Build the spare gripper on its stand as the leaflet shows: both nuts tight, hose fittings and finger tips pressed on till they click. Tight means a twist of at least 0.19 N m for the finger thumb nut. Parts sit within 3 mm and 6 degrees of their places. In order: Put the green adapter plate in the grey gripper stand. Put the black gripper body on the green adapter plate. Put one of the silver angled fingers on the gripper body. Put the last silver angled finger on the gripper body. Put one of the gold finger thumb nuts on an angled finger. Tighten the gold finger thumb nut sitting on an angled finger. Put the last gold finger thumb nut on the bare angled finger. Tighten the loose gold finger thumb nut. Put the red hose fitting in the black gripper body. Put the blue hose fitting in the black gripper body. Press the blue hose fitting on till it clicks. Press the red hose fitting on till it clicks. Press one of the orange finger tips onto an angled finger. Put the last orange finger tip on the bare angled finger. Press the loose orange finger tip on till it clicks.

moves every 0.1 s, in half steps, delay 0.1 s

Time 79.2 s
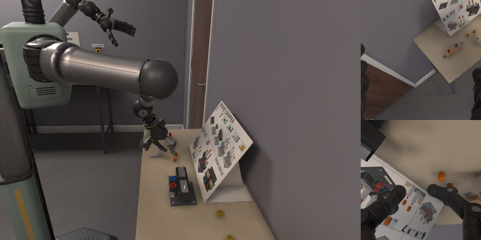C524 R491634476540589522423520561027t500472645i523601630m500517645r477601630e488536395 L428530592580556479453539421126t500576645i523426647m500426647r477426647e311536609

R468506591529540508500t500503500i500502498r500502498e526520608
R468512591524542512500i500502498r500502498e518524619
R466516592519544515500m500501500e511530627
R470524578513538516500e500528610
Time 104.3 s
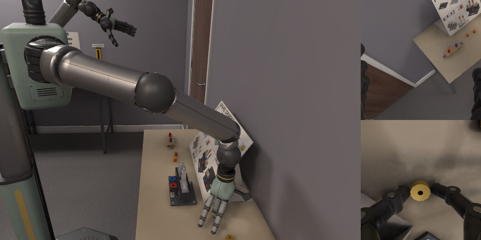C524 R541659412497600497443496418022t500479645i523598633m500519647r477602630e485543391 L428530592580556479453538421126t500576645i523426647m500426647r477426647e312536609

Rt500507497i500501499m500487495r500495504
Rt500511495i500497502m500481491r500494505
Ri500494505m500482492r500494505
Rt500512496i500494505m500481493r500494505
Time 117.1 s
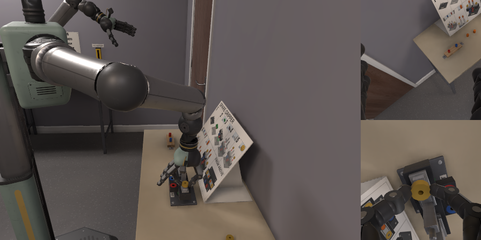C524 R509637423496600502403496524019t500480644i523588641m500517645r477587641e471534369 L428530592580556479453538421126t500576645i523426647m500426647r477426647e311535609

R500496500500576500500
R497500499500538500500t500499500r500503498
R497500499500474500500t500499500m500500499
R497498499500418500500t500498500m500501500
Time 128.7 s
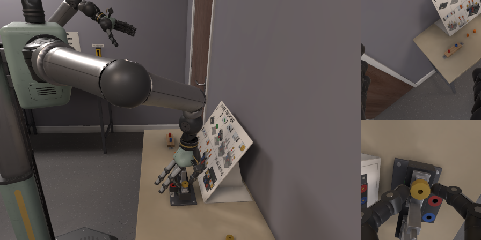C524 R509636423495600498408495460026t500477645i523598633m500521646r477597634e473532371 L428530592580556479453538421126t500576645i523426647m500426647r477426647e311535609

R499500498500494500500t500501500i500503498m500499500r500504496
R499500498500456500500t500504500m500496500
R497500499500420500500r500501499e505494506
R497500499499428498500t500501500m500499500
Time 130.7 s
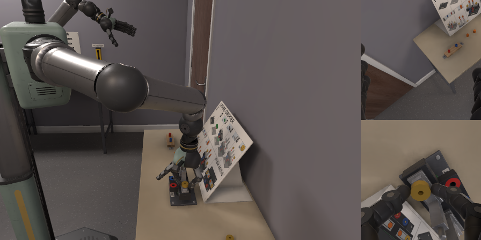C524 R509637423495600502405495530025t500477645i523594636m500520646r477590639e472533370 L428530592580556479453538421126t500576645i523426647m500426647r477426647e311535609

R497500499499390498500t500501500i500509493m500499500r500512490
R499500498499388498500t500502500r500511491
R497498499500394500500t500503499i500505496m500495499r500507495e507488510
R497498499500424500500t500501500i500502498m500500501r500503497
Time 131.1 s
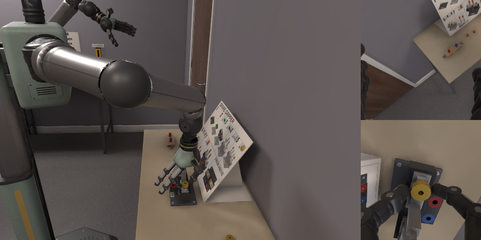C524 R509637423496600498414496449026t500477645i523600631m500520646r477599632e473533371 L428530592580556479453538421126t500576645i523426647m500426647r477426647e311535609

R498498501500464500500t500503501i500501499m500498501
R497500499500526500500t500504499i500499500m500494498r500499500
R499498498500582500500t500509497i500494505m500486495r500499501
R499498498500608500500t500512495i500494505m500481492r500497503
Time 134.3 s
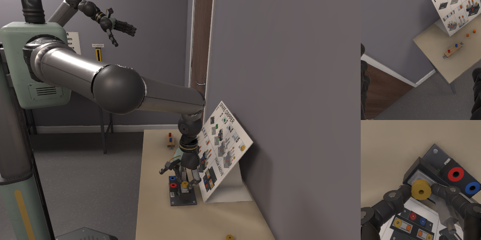C524 R509637423497600504428495569022t500479644i523597634m500519646r477595635e470534368 L428530592580556479453539421126t500576645i523426647m500426647r477426647e311535609

R497498499500418500500t500498500m500502500e512492510
R499498498500394500500t500498500
R499500498499390498500m500501500
R497500499499388498500
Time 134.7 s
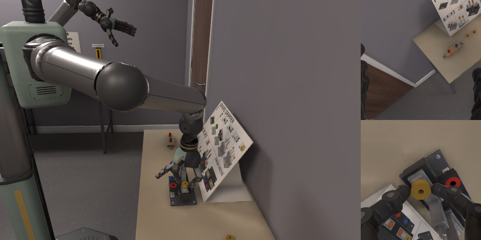C524 R509637423495600502405495530025t500478645i523598633m500521646r477596635e472533370 L428530592580556479453538421126t500576645i523426647m500426647r477426647e311535609

R497498499499396498500t500499500i500502498m500501500r500502498e511490512 Le501500502
R497498499500436500500t500499500i500503497r500504496
R498498501500476500500t500499500i500504497m500502501r500505495
Rr500505496
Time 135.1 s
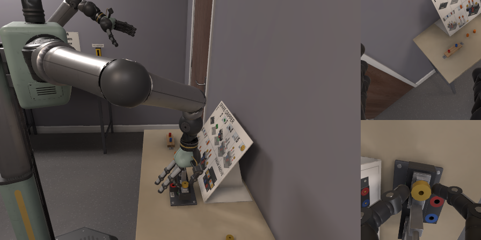C524 R509637423496600499408495462027t500477645i523599632m500521646r477597634e473532371 L428530592580556479453538421126t500576645i523426647m500426647r477426647e311535609

Rt500499500
R499498498500494500500t500501500m500499500r500502499
R497498499500456500500t500504500m500495500
R497498499500418500500
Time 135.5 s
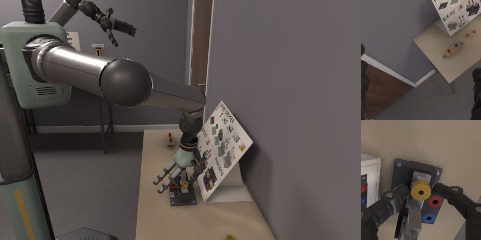C524 R509637423496600498409495459029t500476645i523602630m500523647r477603629e474532372 L428530592580556479453538421126t500576645i523426647m500426647r477426647e311535609

R497498499499426498500t500501500m500498500
R497498499499464498500t500505498i500499501m500492497r500499500
R497498499500528500500t500509497i500496503m500486494r500497503
R499498498503582501500t500512496i500493506m500482493r500494505
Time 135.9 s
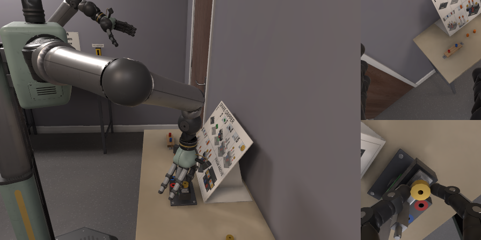C524 R509637423497600496437495423022t500479645i523602630m500518646r477600631e474532372 L428530592580556479453538421126t500576645i523426647m500426647r477426647e311535609

R499498498503606501500i500494505r500494505e495502496 Le499498503
R499498498500610500500t500512496i500494505r500494505
R499498498500612500500i500493505r500495504
R499498498500612500500t500509497i500496503m500487495r500497502
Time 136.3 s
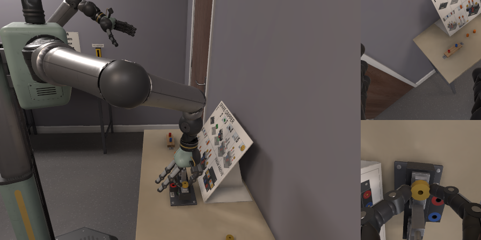C524 R509637423496600500402496482019t500480644i523595636m500517646r477593637e473533371 L428530592580556479452538421126t500576645i523426647m500426647r477426647e311535609

R497498499501610502500t500503499i500501499m500495498r500501499
R497498499503604501500t500499500i500505497m500499500r500504497e495500489
R497498499502578499500t500499500m500501500 Le506502504
R499498498500536500500t500499500
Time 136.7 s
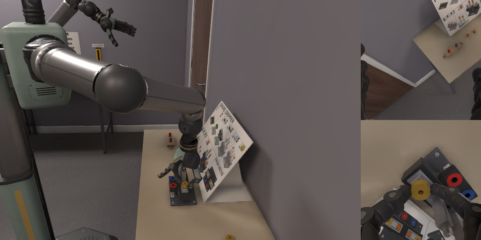C524 R509637423496600503420495560021t500480644i523593637m500518646r477590639e471534368 L428530592580556479453538421126t500576645i523426647m500426647r477426647e311535609

R497498499500472500500t500499500r500503498
R498498501500418500500t500498500m500501499
R497500499498394501500e514490518
R499500498497390499500i500500501
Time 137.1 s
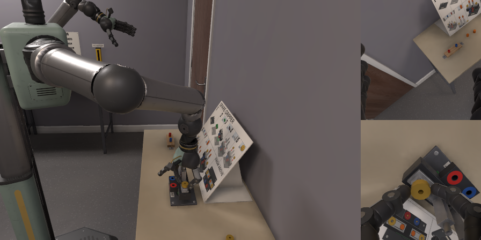C524 R509637423496600503413495549024t500478644i523596635m500520646r477593637e471534369 L428530592580556479453538421126t500576645i523426647m500426647r477426647e311536609

R500498500499388498500
R497498499499390498500t500501500i500506494m500501501r500509492
R497498499500390500500t500504500m500498501
R497498499500394500500m500497501e506492508
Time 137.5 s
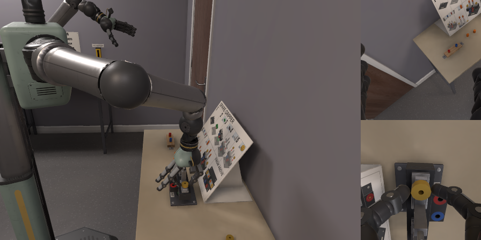C524 R509637423496600499405496469026t500477644i523596635m500521646r477595635e473533371 L428530592580556479453538421126t500576645i523426647m500426647r477426647e311535609

R499498498499424498500t500501500m500499500
R497498499499462498500t500504499i500504497m500494498r500503497
R497500499500528500500t500508497i500501500m500486495r500499500
R497500499501582502500t500511496i500496503m500483493r500496503
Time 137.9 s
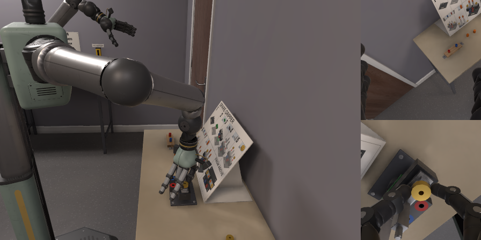C524 R509637423497600497437495423022t500479645i523598633m500519646r477599633e474532372 L428530592580556479453538421126t500576645i523426647m500426647r477426647e311535609

R497498499503606501500i500493505r500495504e495502496
R498498501502612499500t500512496i500494505m500483494r500497503 Le501498502
R500498500500612500500i500497502r500498501e495500496
R497498499501610502500t500509497m500487495
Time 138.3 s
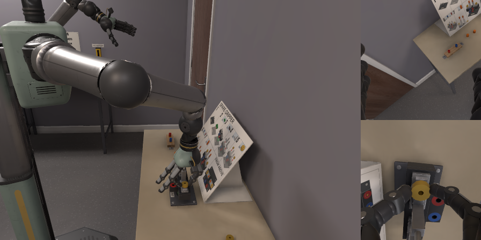C524 R509637423496600500402496483019t500481644i523590639m500517646r477591638e473533371 L428530592580556479452539421126t500576645i523426647m500426647r477426647e311535609

R498498501501612502500t500503499i500501499m500496499r500501500
R497498499500604500500t500499500m500500499r500502499
R499498498500576500500t500499500
R500498500502536499500t500499500m500500499
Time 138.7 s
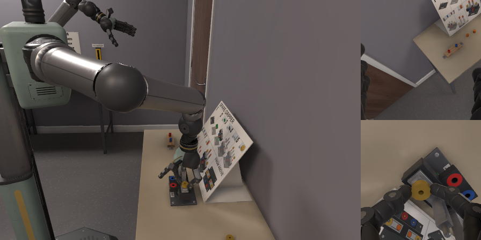C524 R509637423496600503420496560021t500480644i523590639m500519646r477591638e471534369 L428530592580556479453538421126t500576645i523426647m500426647r477426647e311535609

R498498501500474500500t500499500m500500499
R497498499500418500500t500498500m500501500
R499500498500394500500e513492512
R499500498499390498500
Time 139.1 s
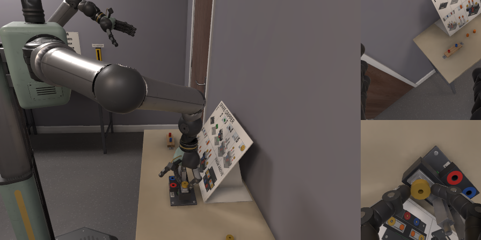C524 R509637423496600503413495549024t500478644i523591638m500520645r477592638e471534369 L428530592580556479453538421126t500576645i523426647m500426647r477426647e311535609

R497498499499390498500
R497498499499390498500t500501501i500512491m500500501r500511491e508492512
R498498501499390498500t500504501m500497501
R498498501499396498500t500501500m500499500
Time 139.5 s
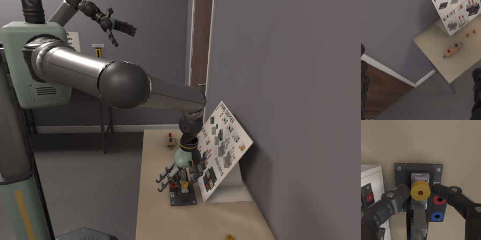C524 R509637423496600499405496468026t500477645i523594636m500521646r477594636e473532371 L428530592580556479453538421126t500576645i523426647m500426647r477426647e311535609

R497500499498422501500t500504499i500502498m500494499r500503497
R499498498500462500500t500509497i500499501m500487496r500498502
R499498498500528500500t500513495i500496504m500481493r500494505
R499498498500582500500t500513495i500494505r500494505e499500498
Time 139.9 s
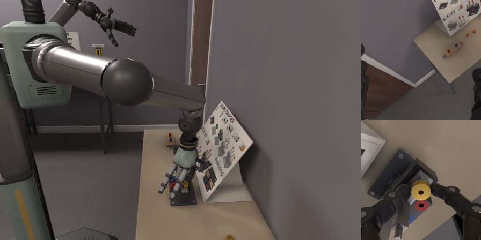C524 R509637423497600497437495423021t500480645i523599632m500518646r477601630e474532372 L428530592580556479453538421126t500576645i523426647m500426647r477426647e311535609

R497498499500606500500i500493505m500482493r500494505
R497498499502612499500i500494505r500494505
R499498498503610501500i500495504r500493505
R499498498501610502500t500509497m500486495r500496503e495500494
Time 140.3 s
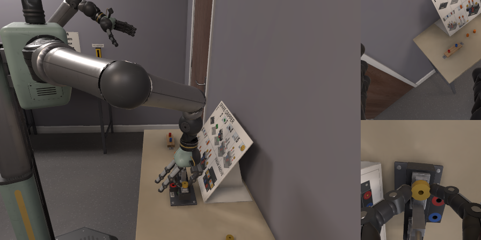C524 R509637423496600499402496483019t500481644i523592638m500517646r477594636e473533371 L428530592580556479453538421126t500576645i523426647m500426647r477426647e311535609

R500498500500610500500t500503499i500500499m500495499r500502499
R498496501500606500500t500499500i500503498m500501500r500505497
R497498499500578500500
R499498498500536500500t500499500
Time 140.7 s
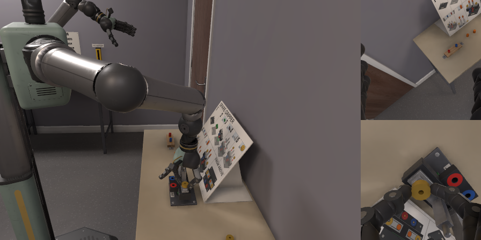C524 R509637423497600503420496560021t500480645i523588640m500519647r477593637e471534369 L428530592580556479453538421126t500576645i523426647m500426647r477426647e311535609

R497498499500474500500t500499500m500500499
R497498499500418500500t500497500m500502500
R497500499500394500500m500502500e511490512
R500500500500388500500i500501499r500501499
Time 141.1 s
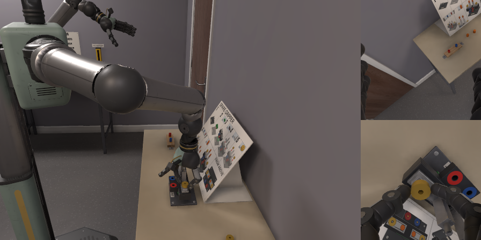C524 R509637423496600502413495549024t500478645i523593637m500520646r477595635e471534369 L428530592580556479453538421126t500576645i523426647m500426647r477426647e311535609

R500498500499390498500i500504497r500504497
R497498499499398498500i500508494m500501500r500506495
R497498499500436500500m500501500
R497498499500478500500i500507494r500503497
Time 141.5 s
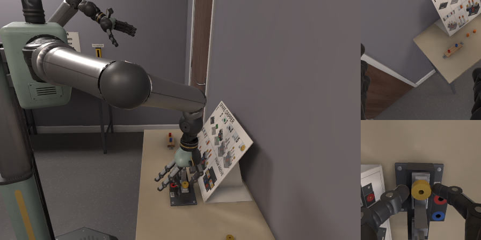C524 R509637423496600499405495470028t500476645i523595636m500522646r477599632e473533371 L428530592580556479453538421126t500576645i523426647m500426647r477426647e311535609

Ri500504497r500504496
Ri500504496r500504496
R499500498500498500500t500501500m500499500
R497500499500484500500t500504500m500496500
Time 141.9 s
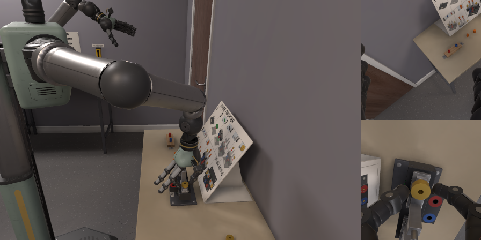C524 R509637423496600499408495461029t500476645i523600631m500522646r477599632e473533371 L428530592580556479453538421126t500576645i523426647m500426647r477426647e311535609

R497500499500470500500
R497500499500464500500t500501500m500499500e505492504
R497500499500464500500t500505499i500498502m500493498r500503498
R497498499499464498500t500509497i500495504m500486495r500499500
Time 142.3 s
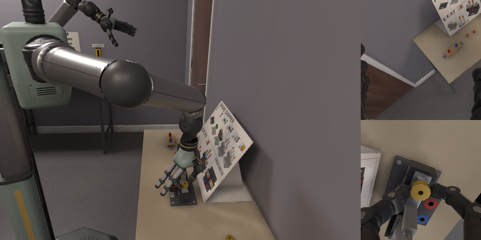C524 R509637423496600498417495444023t500479645i523602629m500519646r477599633e474532372 L428530592580556479453538421126t500576645i523426647m500426647r477426647e311535609

R497500499499464498500t500512496i500494505m500482493r500496503
R497498499500466500500i500494505r500494505
R497498499500478500500t500513496i500494505m500483494r500494505
R499498498500530500500i500493505r500493505
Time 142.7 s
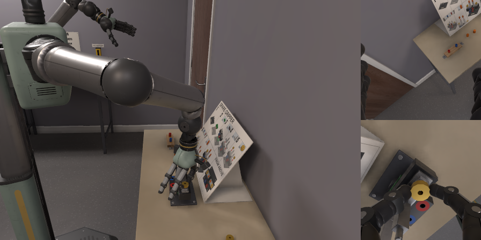C524 R509637423497600497435495424019t500480644i523597634m500517646r477596635e474532372 L428530592580556479453538421126t500576645i523426647m500426647r477426647e311535609

R499498498502582499500i500493504
R497498499502606499500t500512496i500493504m500483493r500496503e493502495
R497498499501610502500t500510496i500493504m500484494r500495503
R499498498501610502500i500493504m500485494r500496502
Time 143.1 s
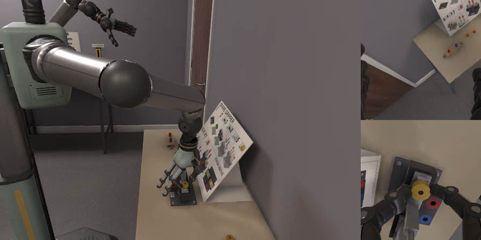C524 R509637423496600499407496463019t500481645i523588640m500517646r477590640e473532371 L428530592580556479453538421126t500576645i523426647m500426647r477426647e311535609

R499498498500610500500t500507497i500496502m500489496r500499500
R499498498502610499500t500502499i500501499m500496499r500503498
R499498498502606499500t500499500i500505497m500499500r500502499e495500489
R497498499501576502500m500501500
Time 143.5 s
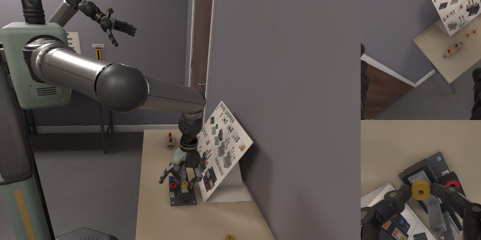C524 R509637423496600502410496543020t500480644i523583642m500518646r477587641e471534369 L428530592580556479453538421126t500576645i523426647m500426647r477426647e311535609

R498498501500536500500t500499500r500501500
R497500499500474500500t500499500m500500499
R497500499500418500500t500497500m500502500
R499500498500392500500t500497500m500503500
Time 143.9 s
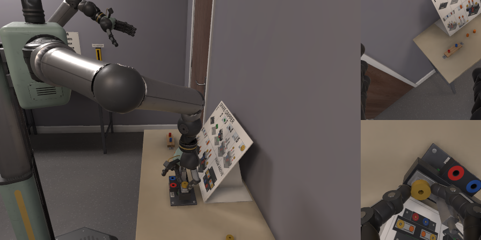C524 R509637423497600503424496564023t500479645i523587640m500519646r477589640e471534368 L428530592580556479453538421126t500576645i523426647m500426647r477426647e311535609

R499498498499388498500m500502500
R497498499499390498500i500506497r500505496e512490514 Le499498503
R498498501499390498500t500501500i500515489m500499500r500514489
R498498501499388498500t500504500m500496500
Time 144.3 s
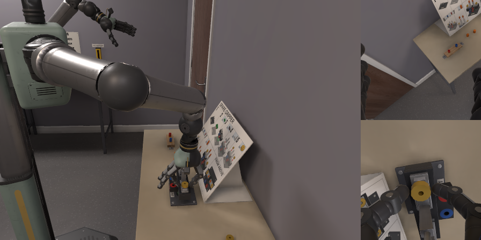C524 R509637423495600500401495489028t500476645i523589639m500522646r477590640e473533370 L428530592580556479453539421126t500576645i523426647m500426647r477426647e311535609

R497498499498396501500
R499498498500424500500t500502500i500503498r500504496
R499498498500464500500t500506498i500498502m500492497r500499500
R497500499500528500500t500510496i500494505m500485494r500496504e502498504
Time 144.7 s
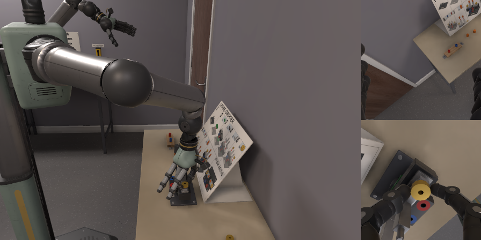C524 R509637423496600497434495425023t500479645i523602629m500519646r477602630e474532372 L428530592580556479453538421126t500576645i523426647m500426647r477426647e311535609

R497500499500582500500t500512496i500494505m500483493r500494505
R497498499502606499500t500512496i500494505m500483494r500494505
R497498499502610499500i500494505r500494505
R499498498500612500500i500493505r500493505e497502495
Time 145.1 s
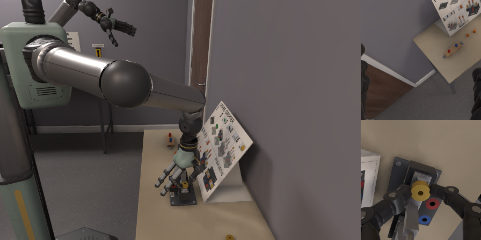C524 R509637423496600499408496462019t500480644i523596634m500517645r477596634e473533371 L428530592580556479453538421126t500576645i523426647m500426647r477426647e311535609

R500498500501612502500t500509497i500496503m500487495r500496503
R500498500503612501500t500503499i500501499m500495498r500501499
R497498499502606499500t500499500i500505497m500500499r500504497
R497498499500576500500m500500499r500504497
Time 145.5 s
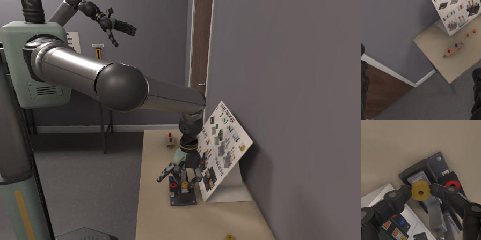C524 R509637423496600502410495543020t500480644i523591638m500518646r477591638e471534369 L428530592580556479453538421126t500576645i523426647m500426647r477426647e311535609

R498498501500536500500t500499500m500501500
R500498500500472500500t500499500i500501499e507494505
R499498498500418500500t500498500m500501500
R497498499500394500500
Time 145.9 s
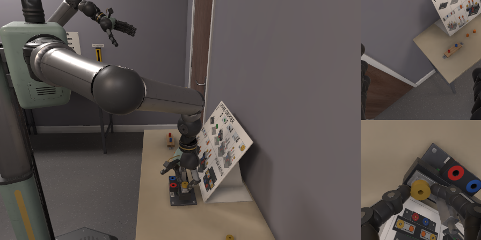C524 R509637423497600503423496564023t500478644i523594637m500519646r477595635e471534368 L428530592580556479453538421126t500576645i523426647m500426647r477426647e311535609

R497498499497390499500t500499500i500503497
R499498498499390498500i500504497m500501500r500501499e512490514 Le499498503
R497498499499388498500t500501501i500510492m500500501r500507494
R497498499499390498500t500504501m500497501r500507494
